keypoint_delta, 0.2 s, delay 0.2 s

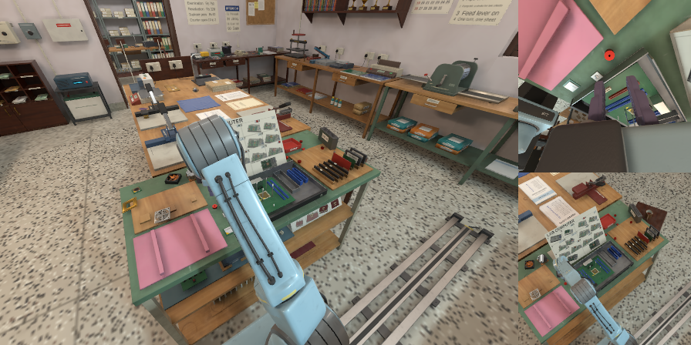R -187 561 591, 1 100 0, -4 0 100, 29. Base. Camera 666, 0 62 79, 100 0 0

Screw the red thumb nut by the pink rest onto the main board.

R497552498499500500500500500
